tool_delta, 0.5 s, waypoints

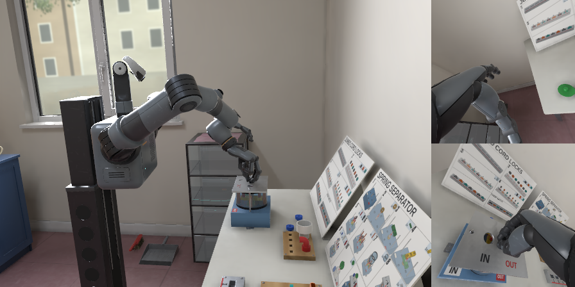R 109 418 1253, 6 100 -7, 90 -8 -42, 1, tips 17 40 122, 24 54 124, 6 61 124, -14 43 56. L 76 360 1622, 0 100 0, -97 1 -23, 96, tips 17 32 109, 31 -126 110, 6 -127 111, -20 -126 107. Base. Camera 573, -1 22 98, 100 5 0

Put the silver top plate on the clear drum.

R500500508500500500499t505525488i499489495m500483491r500500500 L500500500t500500500i500500500m500500500r500500500 B500500500
